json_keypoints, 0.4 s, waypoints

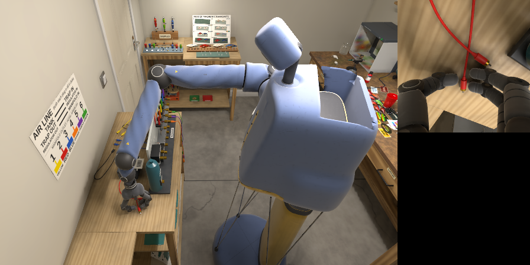R 657 274 860, -6 7 -100, -72 -70 0, 20, tips 0 -22 158, 15 20 160, -15 20 160. Base. Camera 143 859 2076, 21 -70 -69, -96 -28 0
{"arm": {"points": [664.3, 266.0, 979.1, 670.7, 287.7, 859.6, 642.3, 260.0, 859.6], "thumb": [0.0, -21.9, 158.5], "index": [15.2, 20.4, 160.0], "middle": [-15.2, 20.1, 160.0]}, "base": [0.0, 0.0, 0.000]}

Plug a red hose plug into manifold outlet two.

{"arm": {"points": [658.4, 272.9, 971.1, 664.6, 294.0, 851.5, 636.2, 266.8, 851.7], "thumb": [0.0, -21.7, 158.6], "index": [15.2, 20.6, 160.5], "middle": [-15.2, 20.4, 160.1]}, "base": [0.1, 0.0, 0.000]}
